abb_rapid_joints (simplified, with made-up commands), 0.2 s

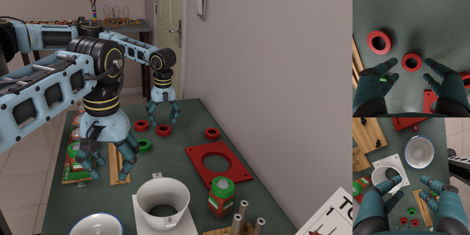R joints 121 74 -108 127 104 -94 -110, 374 -270 189, 0 1 -100, -95 31 0, 35, tips 19 -26 131, 19 25 131, -19 25 131, -19 -25 131. L joints 84 23 -91 71 -94 85 49, 557 107 58, 0 0 -100, 100 1 0, 52, tips 19 34 131, 19 -34 131, -19 -34 131, -19 34 131. Torso joints 649. Base. Camera 396 -683 538, 22 83 -51, 97 -25 2
T_ROB_R: MoveAbsJ [120.9,73.9,-108.2,126.7,103.6,-94.0,-110.3], v10, fine, tool0;
T_ROB_R: g_MoveTo 35.0;
T_ROB_R: Set_thumb [18.6,-25.9,130.7];
T_ROB_R: Set_index [18.6,25.3,131.1];
T_ROB_R: Set_middle [-18.6,25.1,130.8];
T_ROB_R: Set_ring [-18.6,-24.8,131.0];
T_ROB_L: MoveAbsJ [84.2,22.5,-91.5,70.5,-93.8,84.7,48.6], v10, fine, tool0;
T_ROB_L: g_MoveTo 52.3;
T_ROB_L: Set_thumb [18.5,34.1,131.1];
T_ROB_L: Set_index [18.6,-34.4,130.9];
T_ROB_L: Set_middle [-18.6,-34.3,130.9];
T_ROB_L: Set_ring [-18.6,34.3,131.0];
Set_torso [648.5];
Set_base [0.0,0.0,0.0];

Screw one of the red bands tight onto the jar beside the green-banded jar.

T_ROB_R: g_MoveTo 35.6;
T_ROB_R: Set_thumb [18.6,-26.1,130.7];
T_ROB_R: Set_index [18.6,25.8,131.1];
T_ROB_R: Set_middle [-18.6,24.7,131.1];
T_ROB_R: Set_ring [-18.6,-24.4,131.1];
T_ROB_L: MoveAbsJ [83.0,21.9,-92.1,69.8,-94.8,83.1,48.6], v30, fine, tool0;
T_ROB_L: g_MoveTo 52.4;
T_ROB_L: Set_thumb [18.3,34.2,131.3];
T_ROB_L: Set_index [18.6,-35.0,130.9];
T_ROB_L: Set_middle [-18.6,-35.0,131.1];
T_ROB_L: Set_ring [-18.6,34.7,131.0];
